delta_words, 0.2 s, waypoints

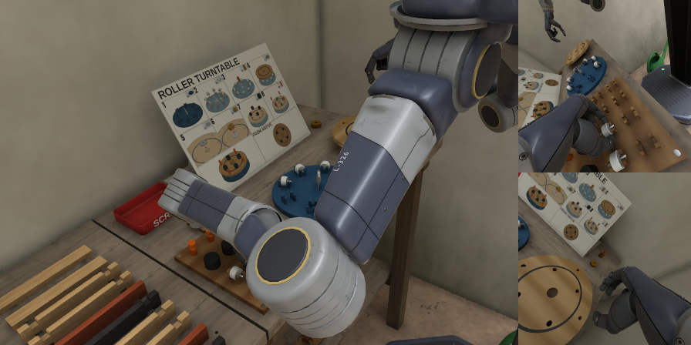R 311 461 1156, 0 100 0, -87 0 50, 40, tips 15 20 124, 24 74 125, 6 74 125, -10 40 66, -21 39 60. L -64 581 625, 0 100 0, -64 0 -77, 13, tips 15 -27 124, 15 -66 126, 6 -43 74, -10 -40 66, -22 -39 59. Base. Camera 1413, -5 53 85, 100 9 0

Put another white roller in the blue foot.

R open 1t499499500i501500500m500500500r500501500l500500500 L right 0 close 4t500496499i500504499m500500499r500500500l500500500 B500500500
